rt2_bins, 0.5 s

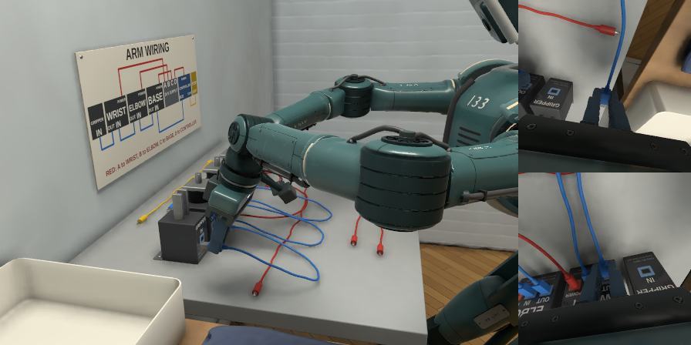R 589 86 53, 35 0 -94, 0 100 0, 14. L 541 258 101, 35 0 -94, 0 100 0, 14. Base. Camera 263 921 483, 27 -90 -34, -96 -27 -3

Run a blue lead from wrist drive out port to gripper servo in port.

0 143 129 130 128 128 128 255 128 128 128 128 128 128 255 128 128 128
